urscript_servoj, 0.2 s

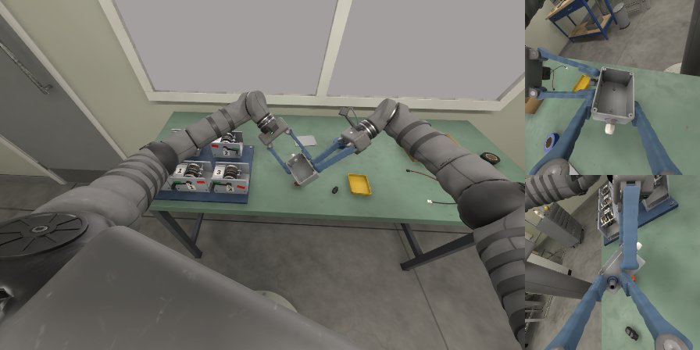R joints 77 12 -80 47 -89 117 76, 549 23 115, -56 60 -57, 83 34 -45, 28. L joints 55 36 -51 82 -102 98 -147, 553 91 93, -18 -76 -62, -56 60 -58, 69. Camera 90 30 571, 58 25 -77, 39 -92 0
servoj([1.3388, 0.2077, -1.3947, 0.8137, -1.5570, 2.0406, 1.3212]) # right
rq_move(197) # right
servoj([0.9548, 0.6288, -0.8838, 1.4235, -1.7868, 1.7094, -2.5573]) # left
rq_move(114) # left

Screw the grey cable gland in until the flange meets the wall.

servoj([1.3391, 0.2085, -1.3947, 0.8149, -1.5574, 2.0398, 1.3232]) # right
rq_move(234) # right
rq_move(133) # left
